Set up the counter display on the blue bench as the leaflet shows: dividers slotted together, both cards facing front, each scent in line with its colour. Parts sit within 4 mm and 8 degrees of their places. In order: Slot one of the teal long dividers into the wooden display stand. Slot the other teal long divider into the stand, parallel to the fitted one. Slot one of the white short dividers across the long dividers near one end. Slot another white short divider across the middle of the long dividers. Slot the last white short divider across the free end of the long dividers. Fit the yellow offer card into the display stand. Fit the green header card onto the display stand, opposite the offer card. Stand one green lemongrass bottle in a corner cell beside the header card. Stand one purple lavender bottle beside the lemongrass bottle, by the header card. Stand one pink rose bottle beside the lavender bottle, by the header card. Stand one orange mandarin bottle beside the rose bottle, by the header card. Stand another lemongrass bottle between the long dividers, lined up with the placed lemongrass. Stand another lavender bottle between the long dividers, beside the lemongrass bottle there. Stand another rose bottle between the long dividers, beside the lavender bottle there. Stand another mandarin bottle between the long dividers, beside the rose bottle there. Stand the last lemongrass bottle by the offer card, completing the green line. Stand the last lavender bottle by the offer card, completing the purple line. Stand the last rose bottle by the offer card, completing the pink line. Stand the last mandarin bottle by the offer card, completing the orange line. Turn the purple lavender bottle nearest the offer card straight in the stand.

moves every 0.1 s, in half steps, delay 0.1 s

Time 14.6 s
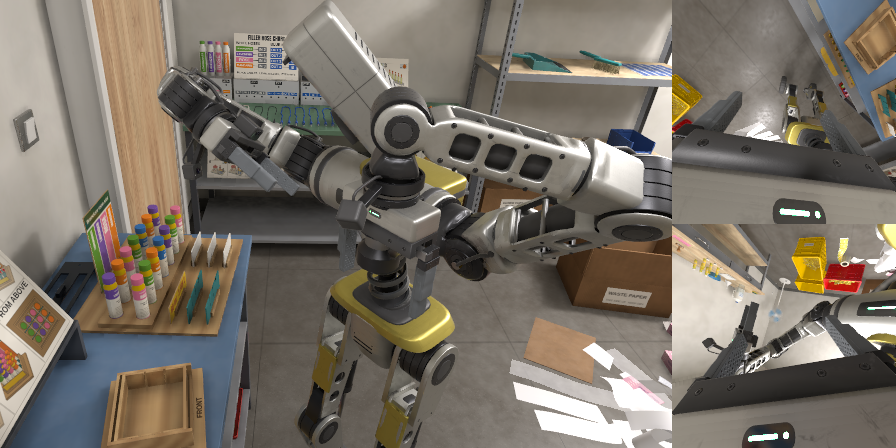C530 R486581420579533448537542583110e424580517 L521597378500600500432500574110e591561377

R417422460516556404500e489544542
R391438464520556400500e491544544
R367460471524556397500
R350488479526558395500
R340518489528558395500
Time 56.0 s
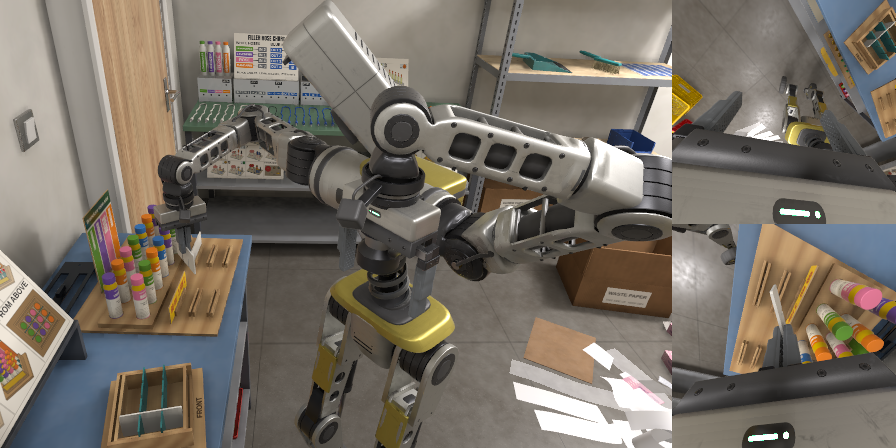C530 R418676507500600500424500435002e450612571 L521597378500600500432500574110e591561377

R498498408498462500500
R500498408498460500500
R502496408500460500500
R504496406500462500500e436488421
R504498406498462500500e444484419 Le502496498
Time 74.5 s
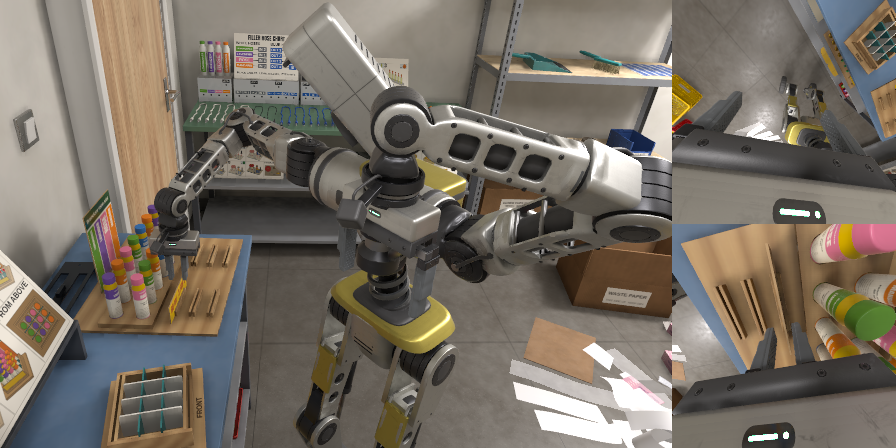C530 R411699513497600500400497497023e447614569 L521597378500600500432500574110e591561377

hold
hold
hold
R500510500
R500518498500500498500
R500524498
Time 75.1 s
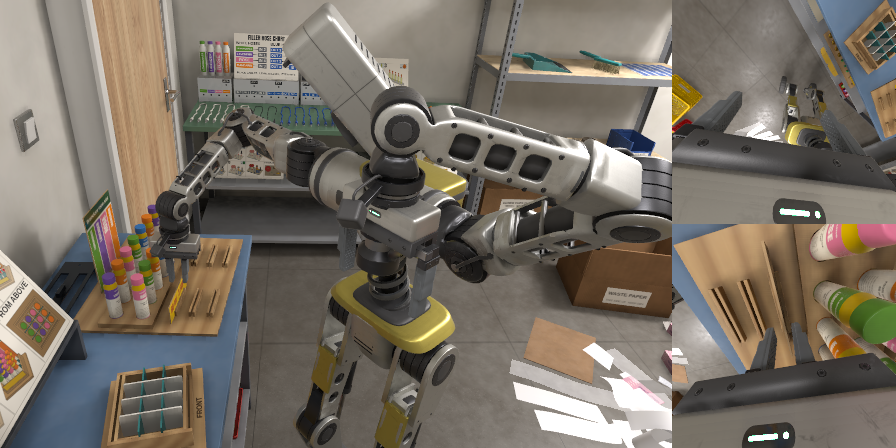C530 R411701513497600500400497498023e446614568 L521597378500600500432500574110e591561377

R500522500
hold
R500504500
hold
R500500500500500500477
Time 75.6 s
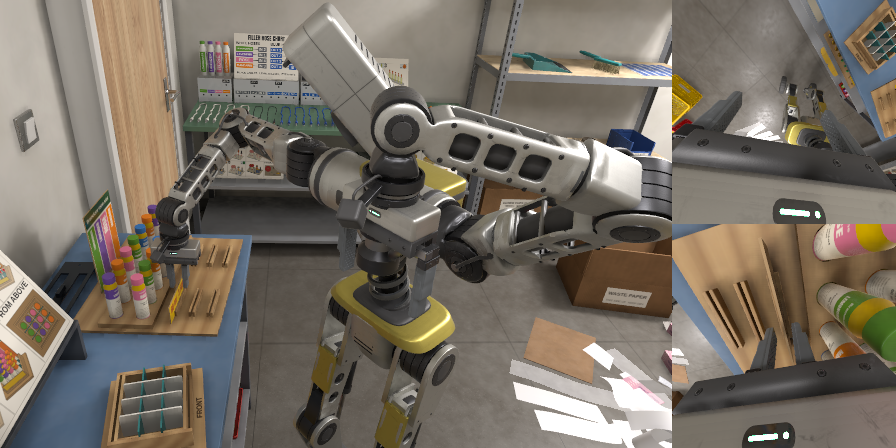C530 R411704513498600500400498498023e445614567 L521597378500600500432500574110e591561377

hold
hold
hold
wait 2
R500488500
R500474500
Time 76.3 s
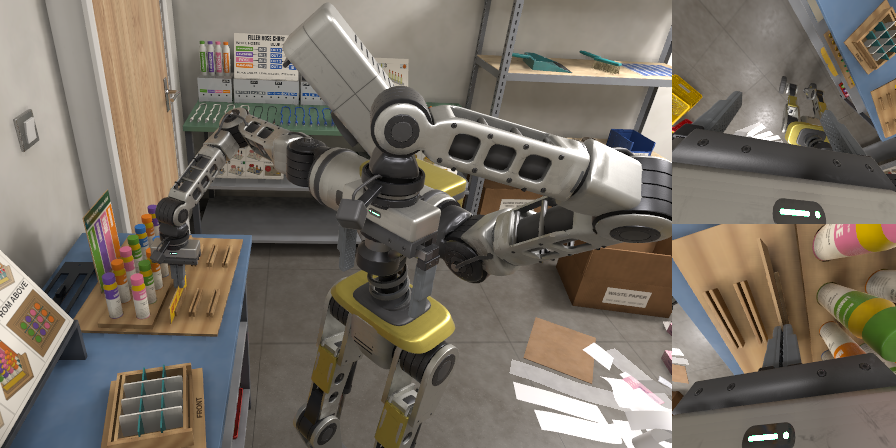C530 R411703513498600500400498498002e445614567 L521597378500600500432500574110e591561377

R502458500
R504448498
R508442494
R512444486
R517454460
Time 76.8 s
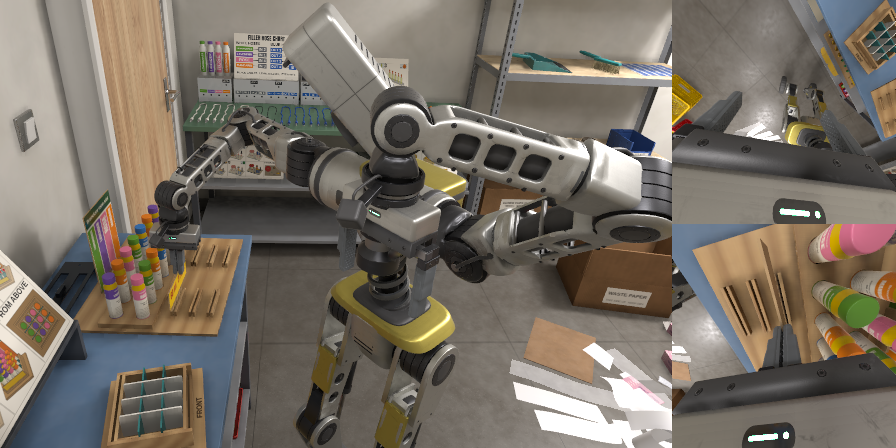C530 R413690512497600500400497498002e450614571 L521597378500600500432500574110e591561377

R521468430500498500500
R520480406500492500500
R522488396500488498500
R526492393498488498500
R530494395498490498500e432488417
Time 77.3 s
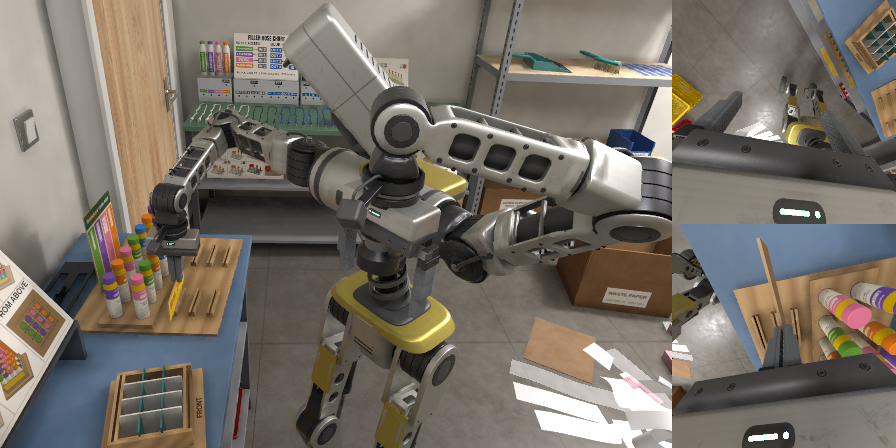C530 R418685488498600500400498491002e434612557 L521597378500600500432500574110e591561378

R532494397500490500500e436488407
R532494397500490500500e446488401
R534496397498490500500e454492397
R536496397498492498500e464492393
R538498397500490498500e470494393
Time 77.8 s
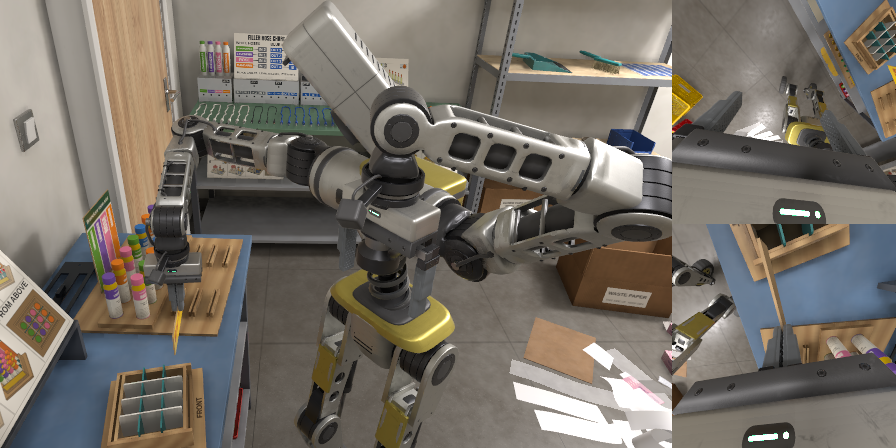C530 R427683461499600500402499482002e420610530 L521597378500600500432500574110e591561377

R538496397500490500500e480500390
R536498399498490500500e490498390
R536504403498492498500
R530518415
R525534433500498500500
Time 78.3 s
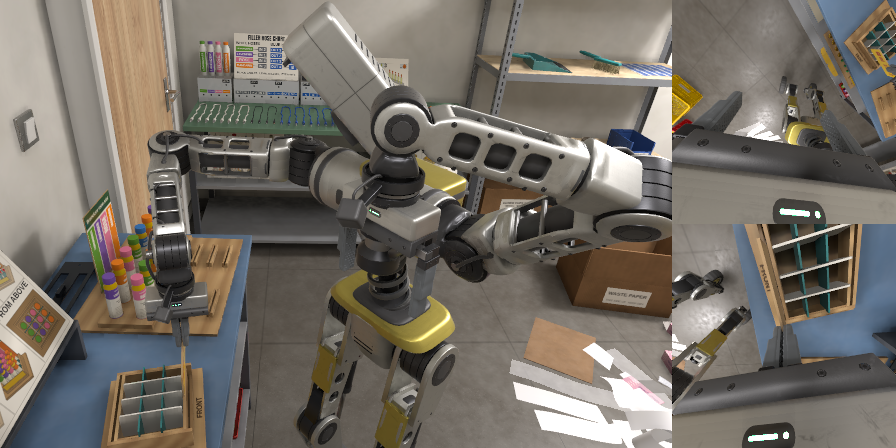C530 R437684435500600500403500475002e418610502 L521597378500600500432500574110e591561377

R513538462
R506532484
R500518496
R500506500
hold
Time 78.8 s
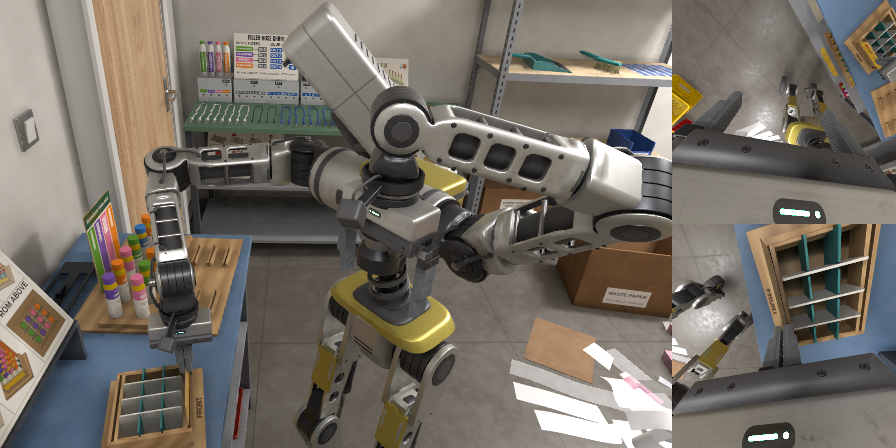C530 R438691429499600500403499475002e419614495 L521597378500600500432500574110e591561377

hold
R498508500
R498518500
R498528498500498500500
R496534498
R496538500
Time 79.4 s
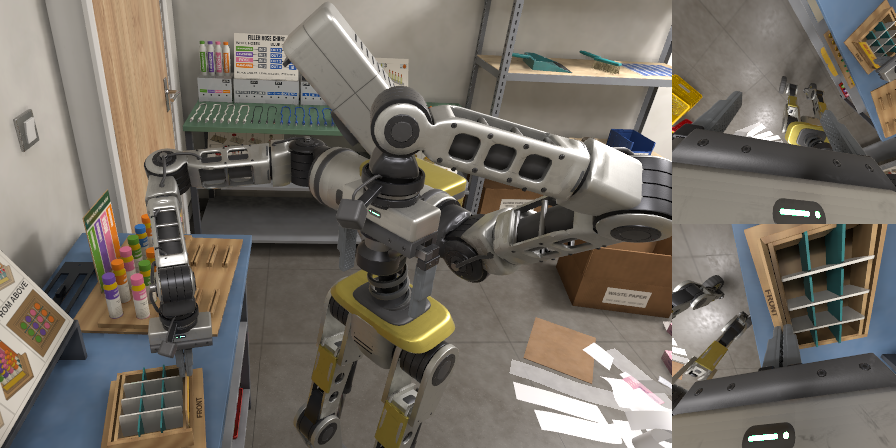C530 R438695429499600500403499474002e419617494 L521597378500600500432500574110e591561377

R500538500
R500528500e502506492
R500518500500500500514e502502492
R498508498
R500504500
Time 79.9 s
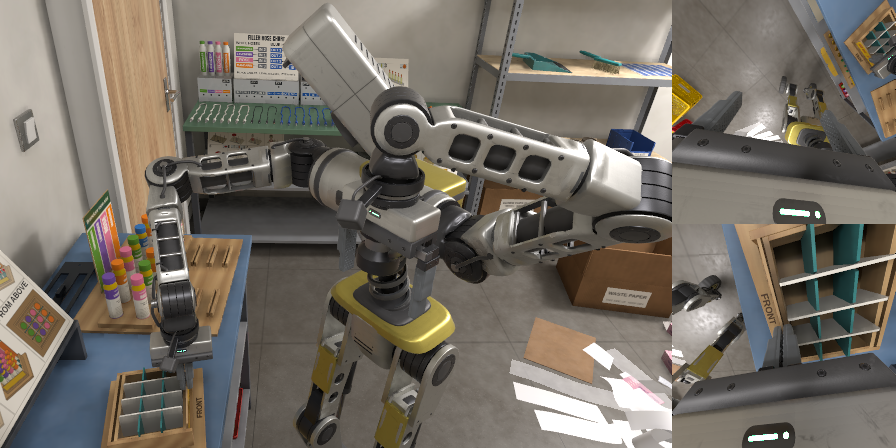C530 R438703429499600500403499474016e420620493 L521597378500600500432500574110e591561377

hold
hold
hold
R500486500
R498470502500500500507
R488450514
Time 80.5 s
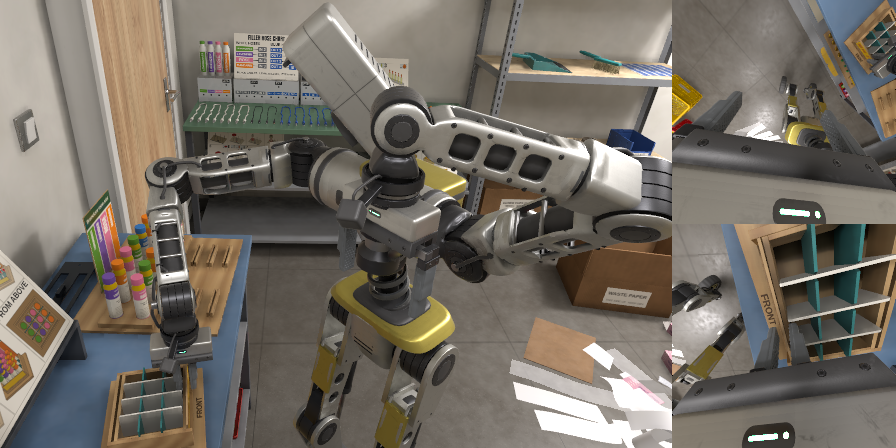C530 R438701429499600500403499474016e419618494 L521597378500600500432500574110e591561377

R479438528
R463434549502502500500
R451438565504504500500
R443442573506504500500
R441444573506506500500e502470578
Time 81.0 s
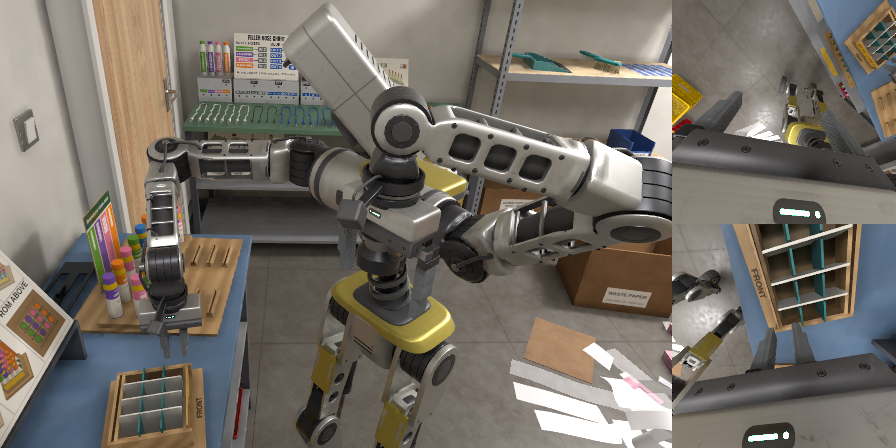C530 R429685441499600501403499476023e418610511 L521597378500600500432500574110e591561377

R442448575508506500500e507472574 Le500500500
R442452577508506502500e511476570
R442456579508506502500
R440452577506506500500
R440456579506506500500
